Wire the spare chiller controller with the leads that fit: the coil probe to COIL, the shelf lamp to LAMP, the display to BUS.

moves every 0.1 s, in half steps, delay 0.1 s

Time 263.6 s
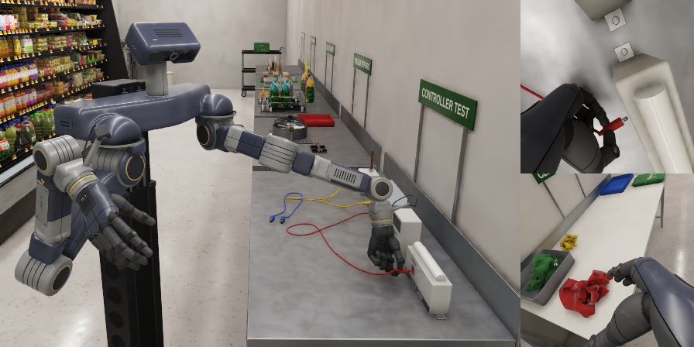C518 R450598459576563516511511401096t515488623i521606624m504606625r487607622l472604602e383636497 L597668555523552417511414450000t519464606i518444608m507454561r489456555l478457550e514591580

hold
hold
hold
L498498503499502494500
L498498503498504492500
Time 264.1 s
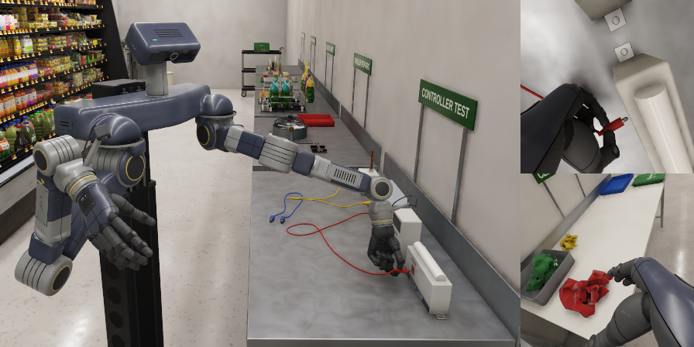C518 R450598459576563516511511401096t515488623i521606624m504606625r487607622l472604602e383636497 L597668555523551417510414450000t519464606i518444608m507455562r490457555l478458550e514591580

L497498501499504490500
L499500502499504490500
L499500502499504490500
L499500502498504492500
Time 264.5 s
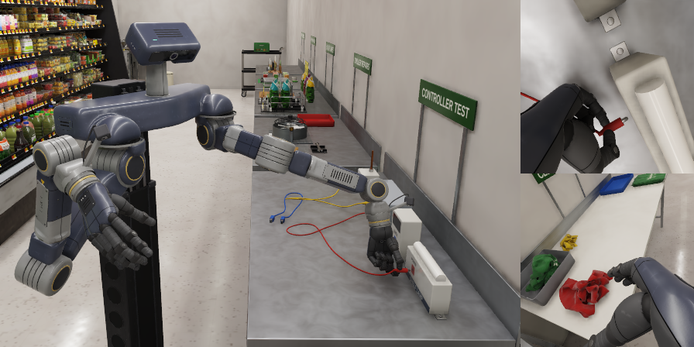C518 R450598459576563516511511401096t515488623i521606624m504606625r487607622l472604602e383636497 L597668555524549416502413450000t519464606i519444608m507455562r490457555l478458550e512591579

L503498502499504494500
L508498503499502497500
L512498503
L512500503
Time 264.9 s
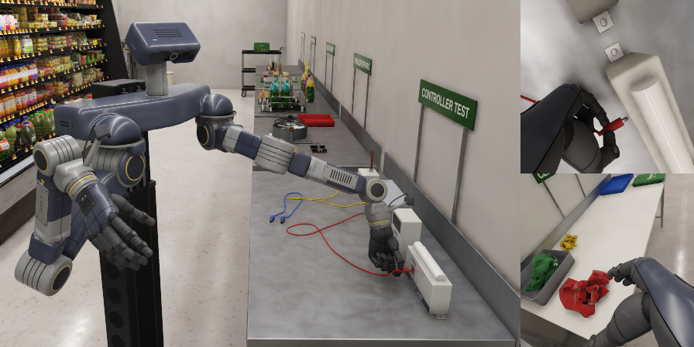C518 R450598459576563516511511401096t515488623i521606624m504606625r487607622l472604602e383636497 L598668555524548415498413450000t519464606i519444608m507455562r490457555l478458550e511591578

L507500504
Lt501487494i503513491r500500501
Lt502485492i504515489
Lt502482490i504517487
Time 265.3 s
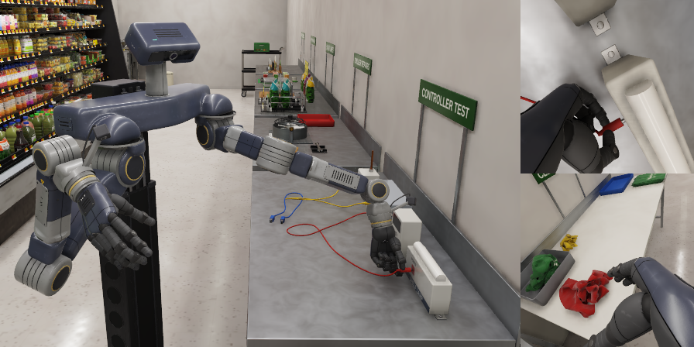C518 R450598459576563516511511401096t515488623i521606624m504606625r487607622l472604602e383636497 L599668555524548415498413450000t518464606i519444608m507455562r490457556l478458551e513592579

Lt503480488i505519485
L503498502t504477485i506522482
L506498502t504476484i506523481
L511498502
L515496502
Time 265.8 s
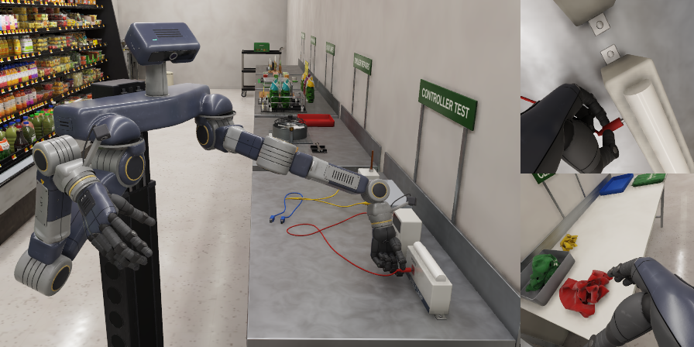C518 R450598459576563516511511401096t515488623i521606624m504606625r487607622l472604602e383636497 L600668555524548415498413450000t518464606i519444608m507455562r490457556l478458551e513592580

L517494504
L519494503499500497500
L521494501
hold
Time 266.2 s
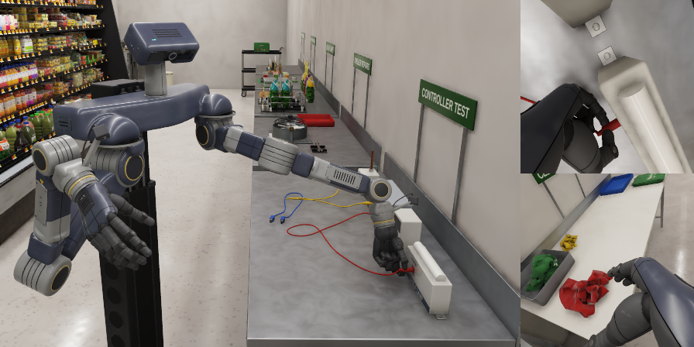C518 R450598459576563516511511401096t515488623i521606624m504606625r487607622l472604602e383636497 L601668555524548415498413450000t518463606i519444608m507455562r490457556l478458551e514593581

L513494501
Lt504476483i506523482
hold
hold
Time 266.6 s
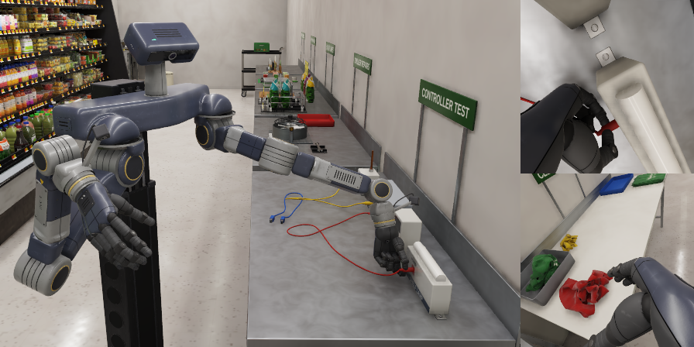C518 R450598459576563516511511401096t515488623i521606624m504606625r487607622l472604602e384636497 L602668555524548415498413450000t517463605i518443608m507455562r490457556l478458551e515593581

L509496501
L503496502t503482488i504519487
L502498501500500500500t501493497i501507497
L497498501t500501500i500499500
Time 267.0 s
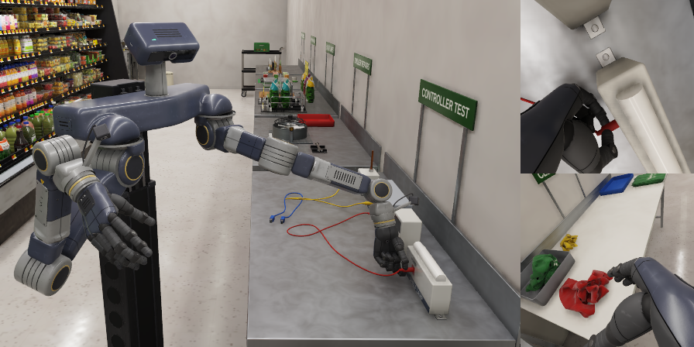C518 R450598459576563516511511401096t515488623i521606624m504606625r487607622l472604602e384636497 L602668555524548415498413450000t517463606i518443608m507455562r490457556l478458551e514593581

Lt500502500i500498500
Lt500504501i500497500
Lt500504501i500497500
Lt500507501i499494499m500501505r500502503l500501504
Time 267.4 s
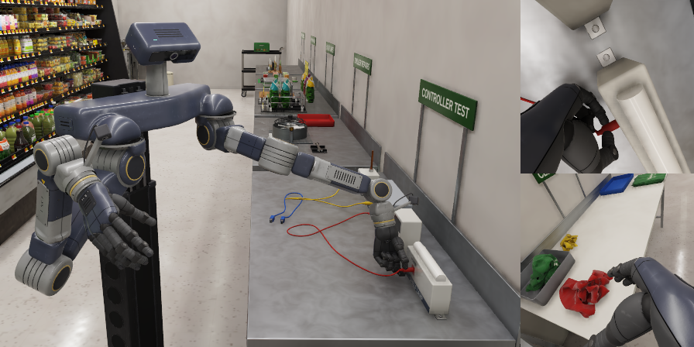C518 R451598459576563516511511401096t515488623i521606624m504606625r487607622l472604602e384636497 L602668555524548416498413450003t517466606i518441608m507455562r490457556l478458551e514593580

Lt500503500i499494499m500502507r500503504l500501503
Li499497500m500502508r500502506l501502506
L498500503m499500506l500500503
Li500501500m499499505r500500503l500500503
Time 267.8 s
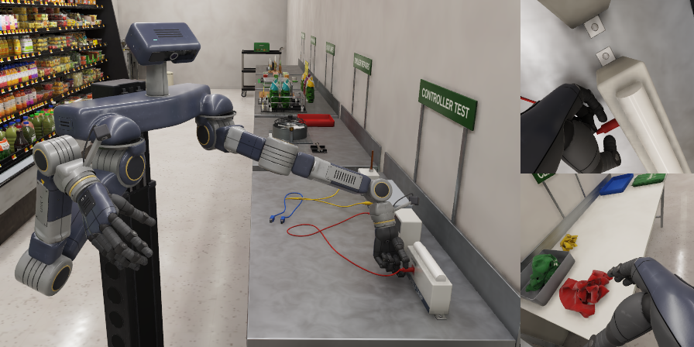C518 R450598459576563516511511401096t515488623i521606624m504606625r487607622l472604602e383636497 L601668555524548415498413450010t517471606i517435608m507457569r490460560l478460554e514593580

L498500503r500500502l500500502
Lm500500502r500500502
L498498503r500500502
L498498503r500500502l501500501
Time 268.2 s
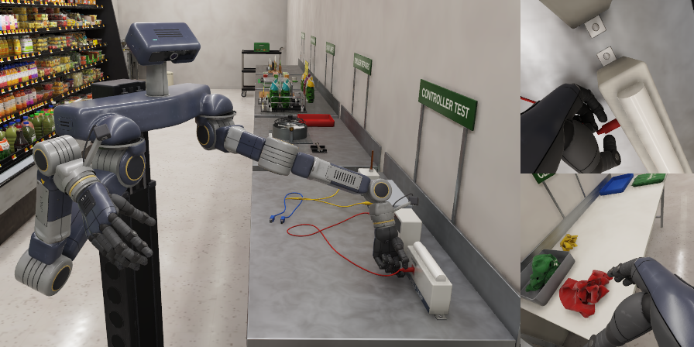C518 R450598459576563516511511401096t515488623i521606624m504606625r487607622l472604602e383636497 L601668555524548415498413450010t517470606i517435608m506457574r490460564l478460558e514593580

hold
hold
L493486522l500501501
Re501500498 L484470540500502500500e494468494
L463458543507506500500e479458484
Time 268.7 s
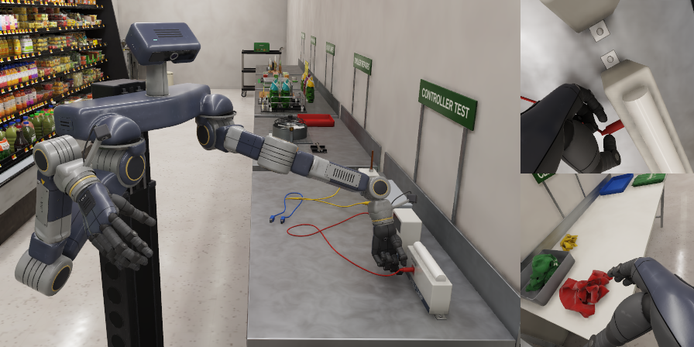C518 R450599459576563516511511401096t515488623i521606624m504606625r487607622l472604602e383636497 L600666558524548416498413450009t517470606i517435608m506457574r490460566l479461559e513592580

L441456536514512500500e456460472
L418458521524520499500e430468460
L401462506532524499500e412474456
L404462498538528496500e403482459
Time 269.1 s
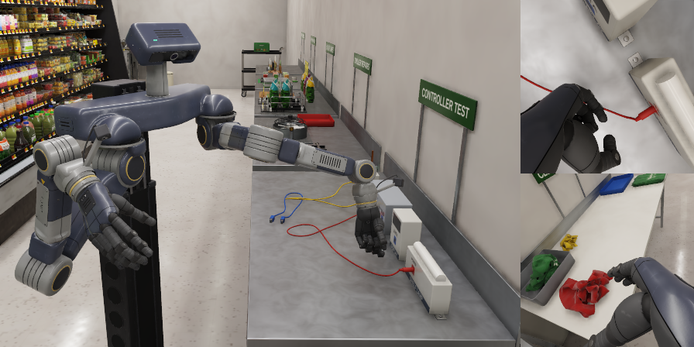C518 R450598459576563516511511401096t515488623i521606624m504606625r487607622l472604602e383636497 L585657564515559421491421439009t517470606i517435608m506457574r490460566l478461560e503583574

L414464497540530493500e403494467
L427466499540530490500e407504474
L440470497538530489500e416506482
L452474498534526488500e427510489
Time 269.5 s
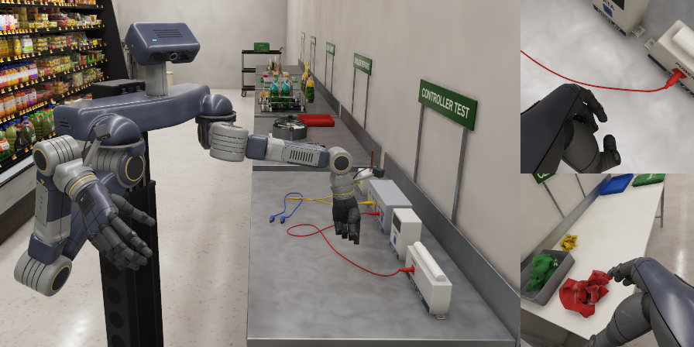C518 R450598459576563516511511401096t515488623i521606624m504606625r487607622l472604602e383636497 L567650564504580440471443423009t517470606i517435608m506457574r490460566l478461560e481580566

L461478499527522487500
L472484499519518489500
L481488500512512493500
hold
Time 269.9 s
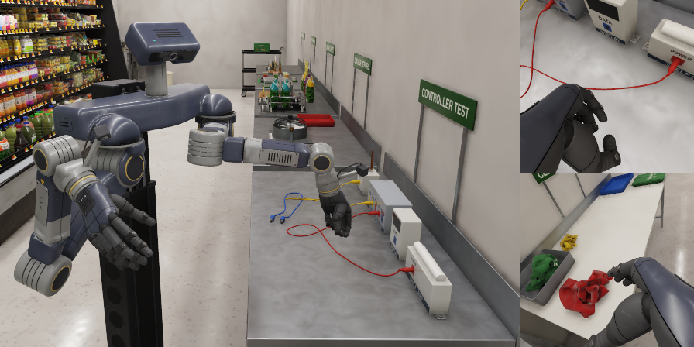C518 R450598459576563516511511401096t515488623i521606624m504606625r487607622l472604602e384636497 L559646564503589455455461420009t517470606i517435608m506457574r490460566l478461560e467583564

L498498503
L500500504500500500500
hold
hold
Lt501503504i499496506
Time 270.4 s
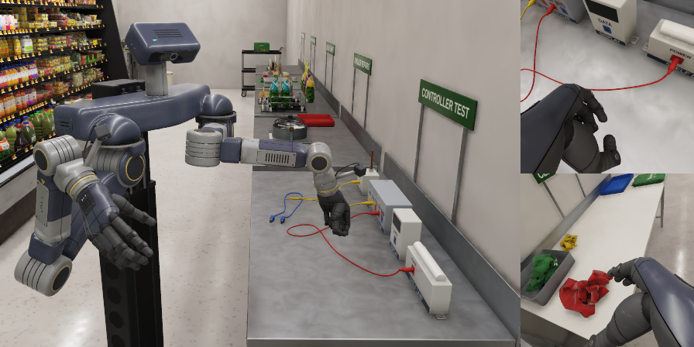C518 R450598459576563516511511401096t515488623i521606624m504606625r487607622l472604602e384636497 L558646564503590457454463420009t517470606i517435608m506457574r490460566l478461560e465583564

Lt501514514i498484515
Lt502529517i497469516
Lt501533513i499466509
Lt499528504
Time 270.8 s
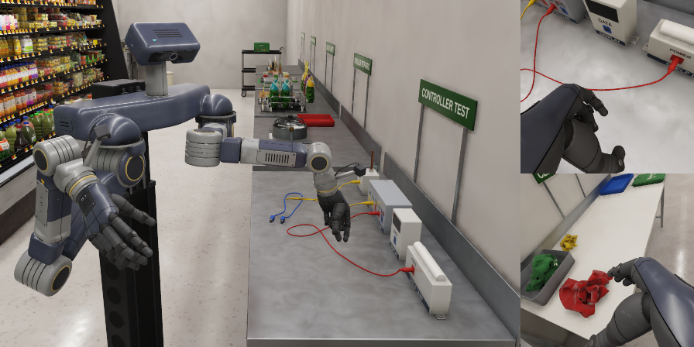C518 R450598459576563516511511401096t515488623i521606624m504606625r487607622l472604602e384636497 L558646564503590457454463420042t519491622i514411625m506457574r490460566l478461560e465583564

Lt496515499i501490499
hold
hold
Lt499497501i500503501
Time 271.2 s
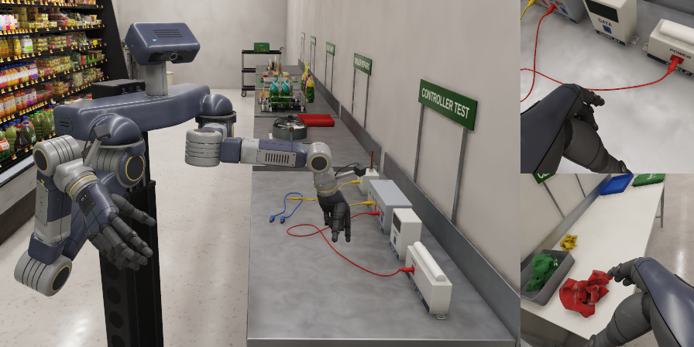C518 R450598459576563516511511401096t515488623i521606624m504606625r487607622l472604602e384636497 L558646564503590457454463420070t515511623i515396624m506457574r490460566l478461560e465583564

L499500502t500489501i500511501
Li500512501
Lt500488500i500511500
Lt500490500i500510500
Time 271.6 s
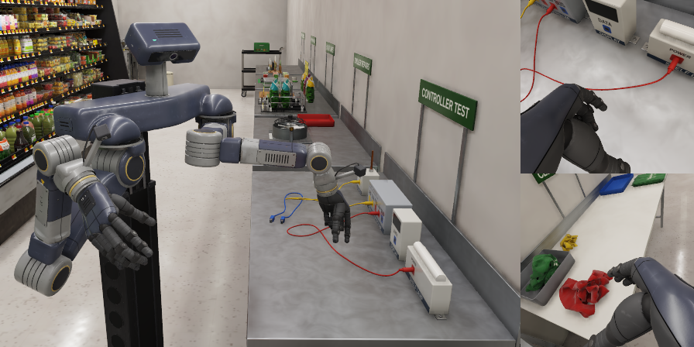C518 R450598459576563516511511401096t515488623i521606624m504606625r487607622l472604602e384636497 L558646564503590456454463420054t515501625i515408626m506457574r490460566l478461560e465583564

Lt500488500i500511500
Lt500487500i500511500
Lt500489500i500511500
Lt500490500i500512500
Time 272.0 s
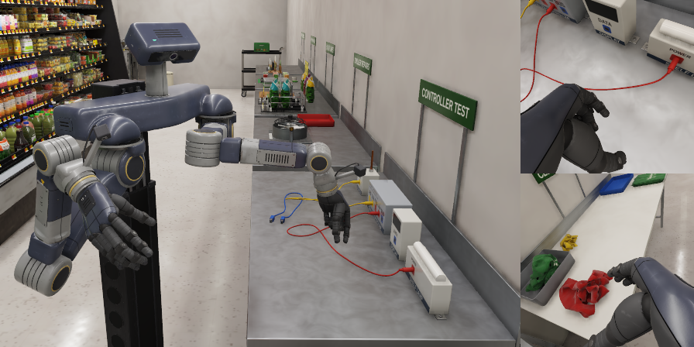C518 R450598459576563516511511401096t515488623i521606624m504606625r487607622l472604602e384636497 L558646564503590457454463420033t515487625i515421626m506457574r490460566l478461560e465583564

Lt500491500i500511500
Lt500491500i500506500
Lt500497499i500507498
Lt502482495i503521493m500500498r500500498l501499498
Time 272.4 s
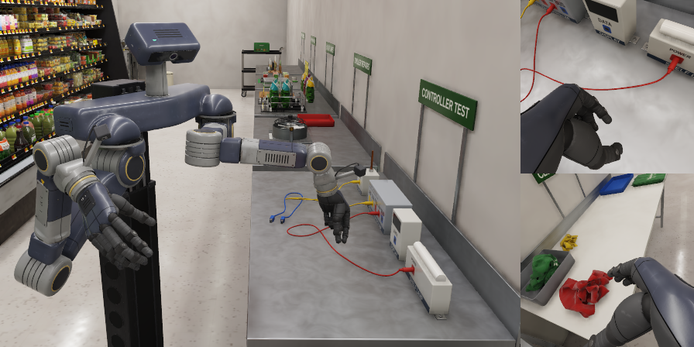C518 R450598459576563516511511401096t515488623i521606624m504606625r487607622l472604602e384636497 L558646564503590457454463420017t515476625i516432626m506457574r490460566l478461560e465583564

Lt500498499i500503499m500500501r500500501l501500500
Lt501485496i501512496m500500499r500500499l500500499
Lt499506502i498488503m500500501r500500501l500500501
hold
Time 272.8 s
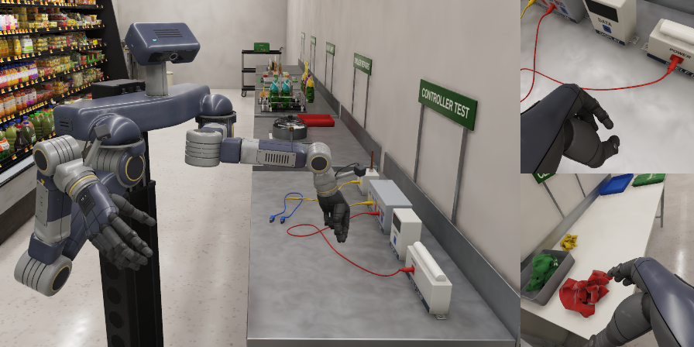C518 R450598459576563516511511401096t515488623i521606624m504606625r487607622l472604602e384636497 L558646564503590457454463420000t516465622i517445622m506457573r490460565l479461559e465583564

hold
Li499496501
hold
hold
L501498503
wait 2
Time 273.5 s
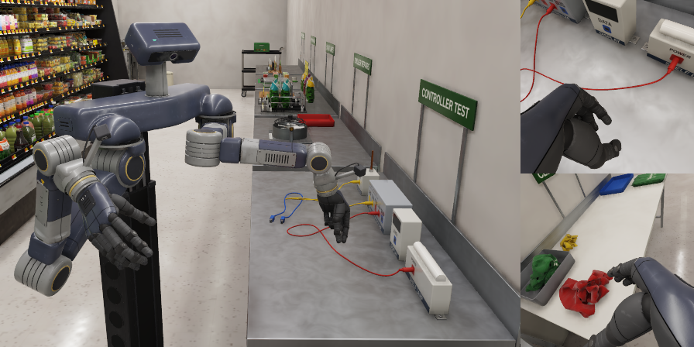C518 R450598459576563516511511401096t515488623i521606624m504606625r487607622l472604602e384636497 L558646564503590457454463420013t515473624i515433625m506457574r490460566l479461560e465583564

hold
B498501503
B493503513
B487507528
B480510541
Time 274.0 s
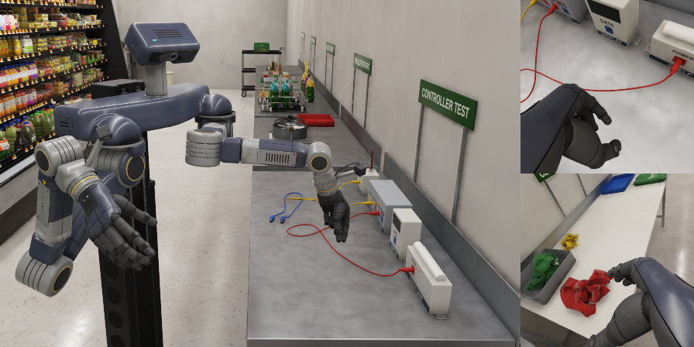C518 R452599460576563517513511401096t515488623i521606624m504606625r487607622l472604602e384636497 L558646566504590457455463419013t515473624i515433625m506457574r490460566l479461560e465583566

B473512552
B469514561
B466516568
B464516570
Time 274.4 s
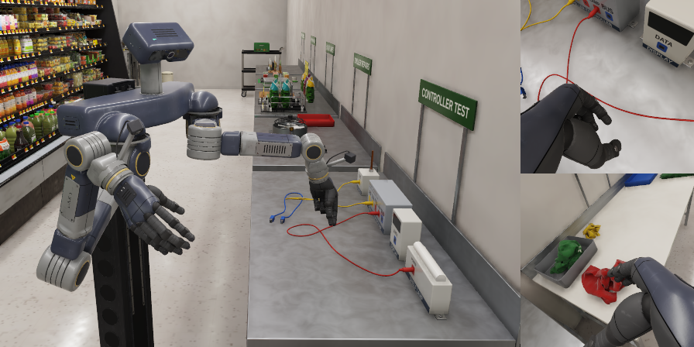C518 R467598477572563529528510405096t515488623i521606624m504606625r487607622l472604602e394636502 L555646599510590458468463413013t515473624i515433625m506457574r490460566l479461560e463583583

B464515570
B467515567
B470514562
B474512553
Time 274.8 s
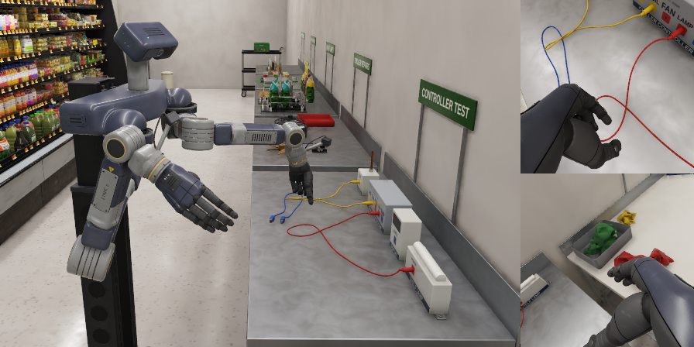C518 R482598503565563543548511413096t515488623i521606624m504606625r487607622l472604602e406636512 L542646641519590461488463408013t515473624i515433625m506457574r490460566l479461560e456583605

B479509541
B486506528
B493503514
hold
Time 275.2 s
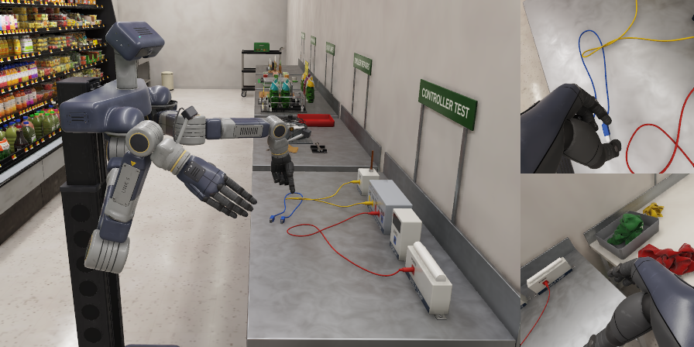C518 R488598520558563552559510420096t515488623i521606624m504606625r487607622l472604602e412636519 L530646665525590464500462407013t515473624i515433625m506457574r490460566l479461560e449583618

hold
hold
hold
hold
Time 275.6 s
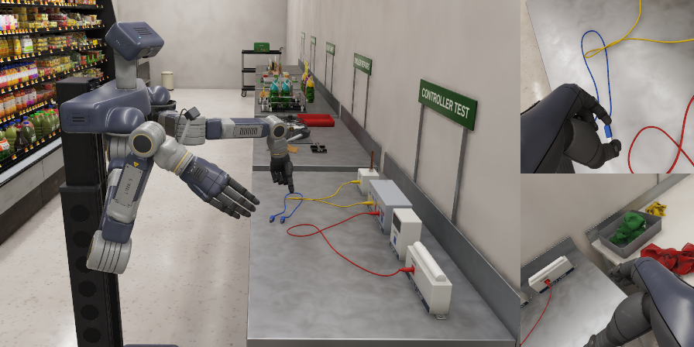C518 R490599520558563552560511421096t515488623i521606624m504606625r487607622l472604602e413636519 L530646665524590464501463407013t515473624i515433625m506457574r490460566l479461560e449583619

hold
hold
hold
hold
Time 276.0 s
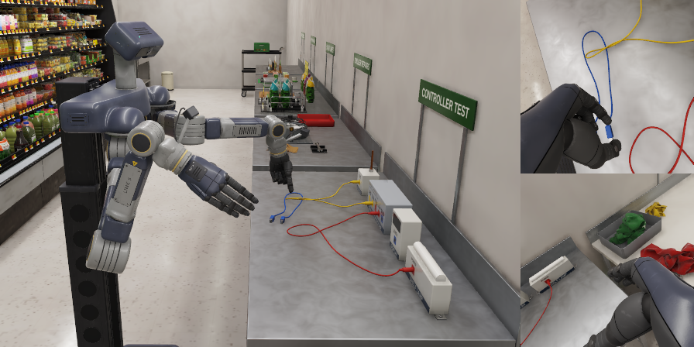C518 R489598520558563552560511421096t515488623i521606624m504606625r487607622l472604602e412636519 L529646665525590464501463407013t515473624i515433625m506457574r490460566l479461560e448583619

hold
hold
L498498503498498499500
L500498507497496498500e508512503
L502500511493492496500e510518504
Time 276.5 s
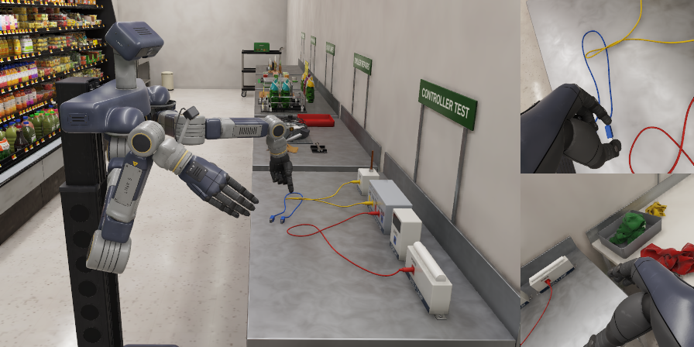C518 R489598520558563552560511421096t515488623i521606624m504606625r487607622l472604602e412636519 L529646665525590464501462407013t515473624i515433625m506457574r490460566l479461560e449583619

L505500515492490495500e511520505
L506496516488488492500e513528506
L510494518487486491500e516530508
L511494519485484490500e519534512
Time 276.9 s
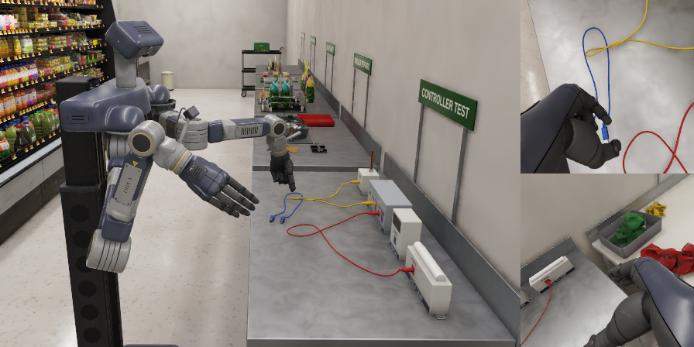C518 R489598520558563552560511421096t515488623i521606624m504606625r487607622l472604602e412635520 L531645668532586460506456410013t515473624i515433625m506457574r490460566l479461560e451588620

L514490519481486488500e521542516
L516484520479486484500e521546518
L520482517479488482500e522548521
L520478513479492482500e521552523
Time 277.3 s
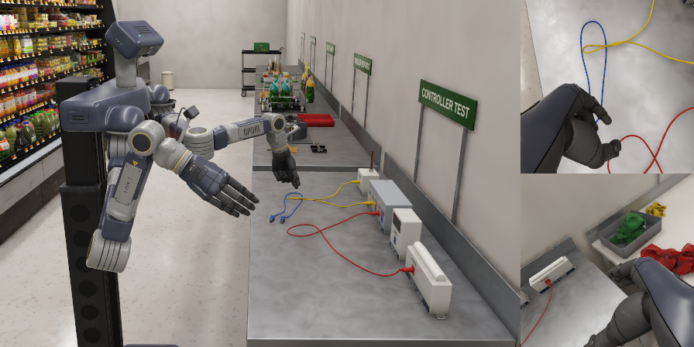C518 R489598520558563552560511421096t515488623i521606624m504606625r487607622l472604602e412635520 L535643671544577453511444418013t515473624i515433625m506457574r490460566l479461560e455597623

L521470508478496479500e521554527
L521468504477498476500e518556531
L518464497477504476500e516558534
L514460492479510477500e516560539
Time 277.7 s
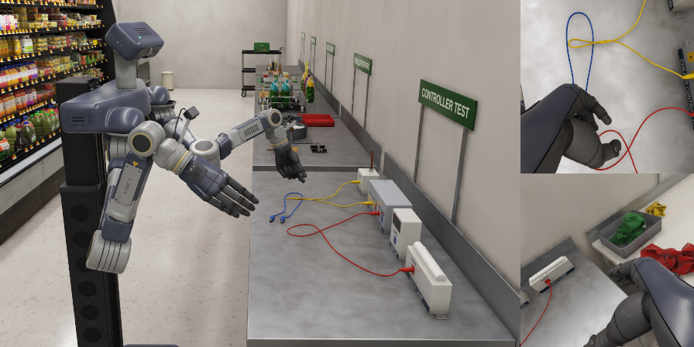C518 R489598520558563552560511421096t515488623i521606624m504606625r487607622l472604602e412636519 L541637672557560444505430429013t515473624i515433625m506457574r490460566l479461560e459609628

L510460488482518477500e514562545
L505464484489528476500e511562550
L502470489498536473500e510564559
L497480501509546470500e511564569
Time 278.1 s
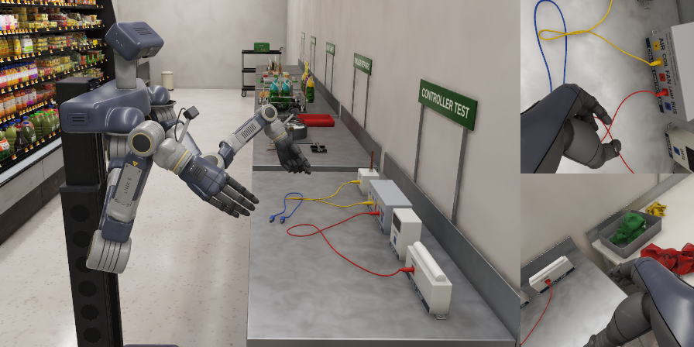C518 R489598520558563552560511421096t515488623i521606624m504606625r487607622l472604602e412636519 L544628669557543430483423439013t515473624i515433625m506457574r490460566l479461560e462623638

L494494513521556466500e509564579
L490508522530560464500e503562585
L484520528534562465500e495558587
L476530527536562466500e487554587
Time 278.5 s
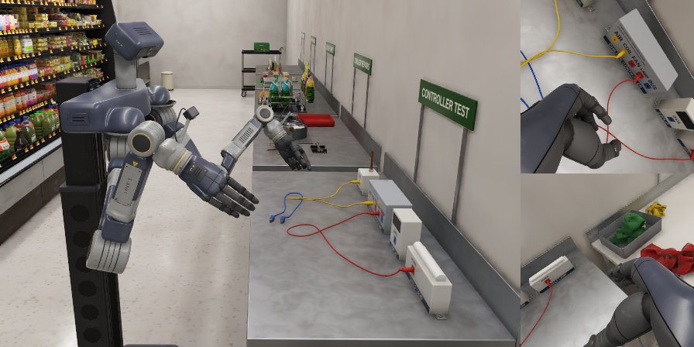C518 R489598520558563552560511421096t515488623i521606624m504606625r487607622l472604602e412636519 L542626670536544417442441444013t515473624i515433625m506457574r490460566l479461560e464637655

L468540527534560469500e480550580
L466546528530558472500e475542572
L466546528526554474500e471534564
L462548526522548476500e468530558
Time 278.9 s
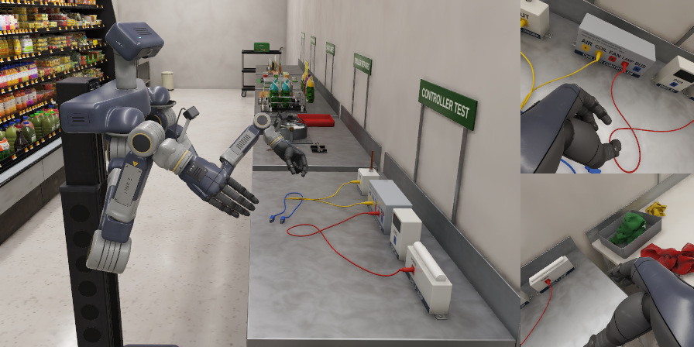C518 R489598520558563552560511421096t515488623i521606624m504606625r487607622l472604602e412636519 L535636676509560421410471467013t515473624i515433625m506457574r490460566l479461560e459648673

L462546523517544477500e466528550
L462542519513540480500e467524541
L463538517510536480500e467520533
L467534515507532481500e468518527
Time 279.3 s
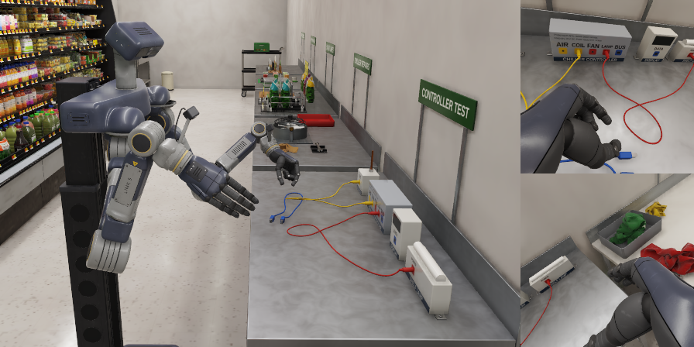C518 R489598521558563552560511421096t515488623i521606624m504606625r487607622l472604602e412636519 L526647681494571430401490498013t515473624i515433625m506457574r490460566l479461560e452654684

L471530512504526483500e472514522
L473524509501520487500e476512515
L477518507500516488500e481508511
L483512504501512491500e486506510
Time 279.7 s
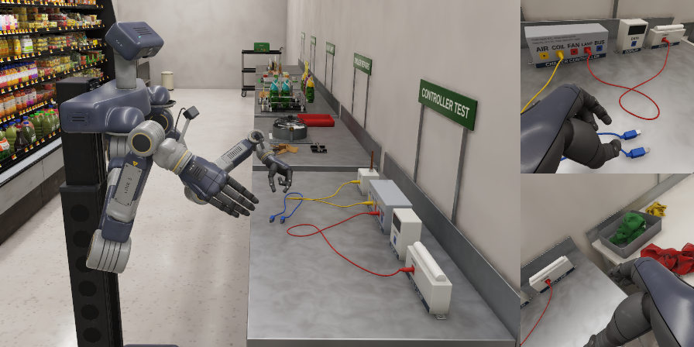C518 R489598521558563552560511421096t515488623i521606624m504606625r487607622l472604602e412636519 L519654684489574434402502518013t515473624i515433625m506457574r490460566l479461560e445658689

L489508502502508494500
L493504503
hold
hold
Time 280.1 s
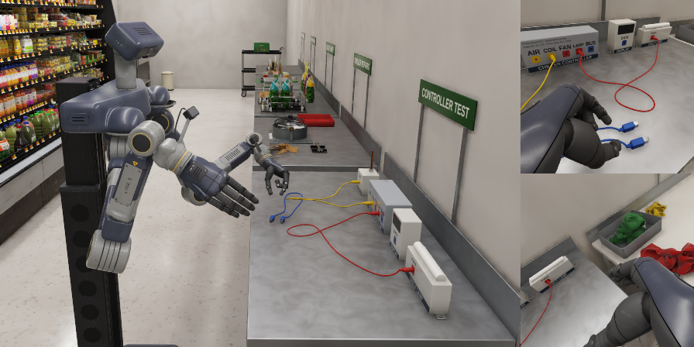C518 R489598521558563552560511421096t515488623i521606624m504606625r487607622l472604602e412636519 L517656684489576436403507525013t515473624i515433625m506457574r490460566l479461560e443659690

L496518488
L491538473
L488548464498498499500
L489550462
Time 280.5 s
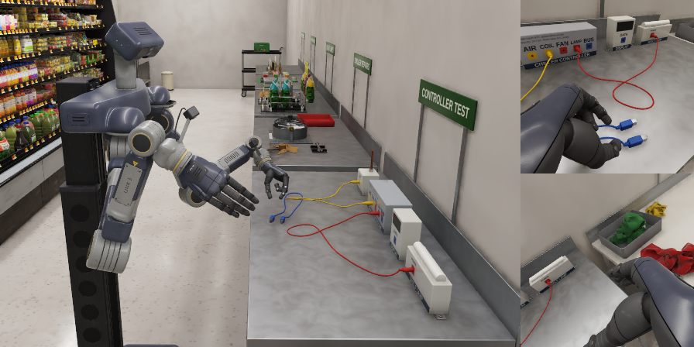C518 R489598521558563552560511421096t515488623i521606624m504606625r487607622l472604602e412636519 L516660681488575435403506525013t515473624i515433625m506457574r490460566l479461560e439660689

L489548465500498500500
L492542469
L493534474
L496524481
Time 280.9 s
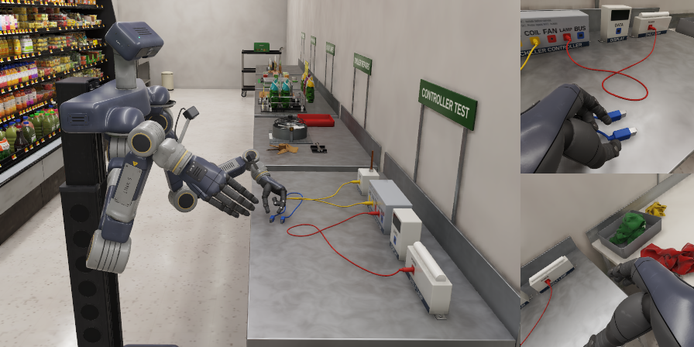C518 R489598520558563552560511421096t515488623i521606624m504606625r487607622l472604602e412636519 L515671673490575435403507524013t515473624i515433625m506457574r490460566l479461560e430663685

L496512491
hold
hold
Lt499497500i500503500
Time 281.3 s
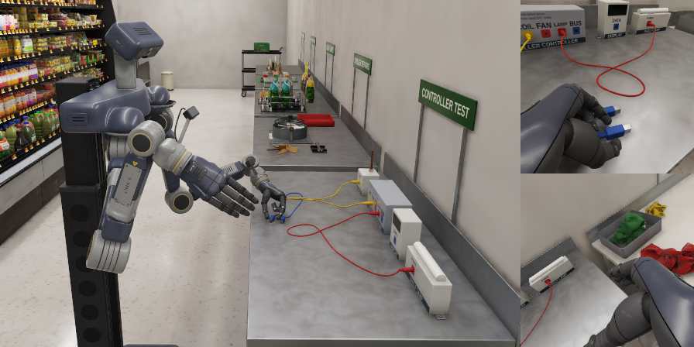C518 R489598520558563552560511421096t515488623i521606624m504606625r487607622l472604602e412636519 L514674670490575435403507523012t516473624i515433625m506457574r490460566l479461560e428664685

Li500504500
Lt499497500i500504500
Lt499497500i500504500
Lt499497500i500504500
Lt499497500i501504500
